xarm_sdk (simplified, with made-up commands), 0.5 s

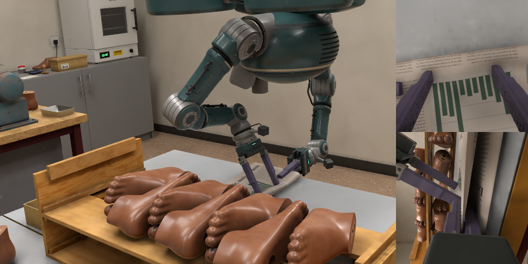R 16 20 17, -1 99 -13, 0 -13 -99, 3. L 7 113 22, -46 0 -89, 0 100 0, 80. Camera -797 1253 585, 66 -70 -27, -74 -67 -7
right.set_servo_cartesian([15.6, 20.3, 16.7, -97.5, 0.0, 0.6])
right.set_gripper_position(31)
left.set_servo_cartesian([7.2, 113.3, 21.7, 180.0, -27.6, -179.9])
left.set_gripper_position(850)

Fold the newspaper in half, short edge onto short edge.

right.set_servo_cartesian([16.7, 19.4, 13.9, -98.0, -0.1, -0.1])
right.set_gripper_position(1)
left.set_servo_cartesian([-18.3, 146.0, 32.1, 179.7, -4.6, -180.0])
